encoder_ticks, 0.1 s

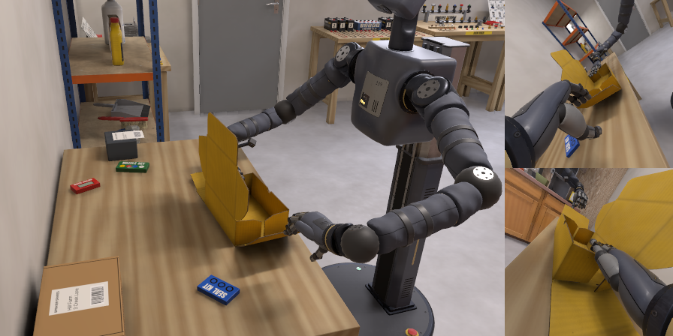R joints 34 32 -43 76 109 -55 -70, 542 -79 19, 2 50 -86, 27 83 49, 28, tips 52 105 75, 26 141 100, 5 154 102, -18 145 97, -40 124 84. L joints 45 68 -52 68 144 -81 -97, 495 382 131, 8 -47 -88, -15 86 -48, 61, tips 15 -9 125, 21 -85 126, 4 -84 125, -12 -83 121, -27 -82 111. Torso joints 680. Base. Camera 928 1199 778, -30 -84 -45, -95 32 4
2433,2411,1558,2909,3285,1423,1246,28,52,105,75,26,141,100,5,154,102,-18,145,97,-40,124,84,2560,2820,1456,2821,3686,1131,946,61,15,-9,125,21,-85,126,4,-84,125,-12,-83,121,-27,-82,111,680,0,0,2048

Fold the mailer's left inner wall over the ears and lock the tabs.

2438,2403,1550,2884,3285,1411,1255,27,49,105,75,27,143,97,5,154,102,-18,144,98,-42,124,82,2554,2810,1456,2818,3687,1137,941,54,15,-11,125,21,-81,126,4,-79,125,-12,-78,121,-28,-80,109,679,0,0,2048
